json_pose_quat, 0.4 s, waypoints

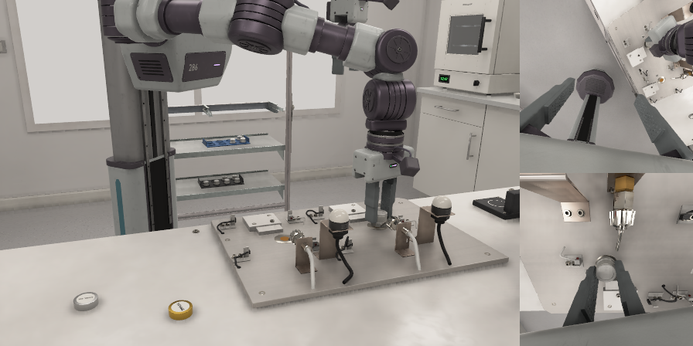R 635 -180 12, 0 0 -100, -51 -86 1, 28. L 514 -33 282, 0 0 -100, 0 -100 0, 104. Camera 802 -965 344, -45 84 -29, 88 47 0
{"right": {"position": [0.635, -0.180, 0.012], "rotation": [0.002, 0.964, -0.267, -0.001], "gripper": 0.028}, "left": {"position": [0.514, -0.033, 0.282], "rotation": [0.001, -1.000, 0.000, 0.002], "gripper": 0.104}}

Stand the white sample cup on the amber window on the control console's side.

{"right": {"position": [0.634, -0.180, 0.007], "rotation": [0.001, 0.964, -0.266, 0.000], "gripper": 0.022}, "left": {"position": [0.513, -0.034, 0.283], "rotation": [0.001, -1.000, 0.000, 0.001]}}
